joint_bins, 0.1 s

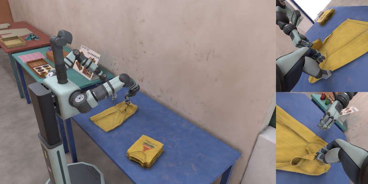R joints 115 17 30 81 2 -38 -79, 535 -87 103, -12 -7 -99, 18 98 -10, 0, tips 13 34 105, 19 42 106, 3 40 106, -11 39 102. L joints 117 26 33 99 1 -24 -84, 480 68 98, -8 -6 -100, -19 98 -4, 39, tips 13 -10 105, 17 -61 106, 3 -61 105, -10 -62 102. Torso joints 735. Base. Camera -481 -1304 1151, 59 63 -51, 74 -68 2

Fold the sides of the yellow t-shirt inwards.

128 128 128 128 128 128 128 0 128 128 128 128 128 128 128 128 128 128 128 128 131 130 128 141 128 136 130 85 128 125 128 128 128 128 128 128 128 128 128 128 128 128 128 128
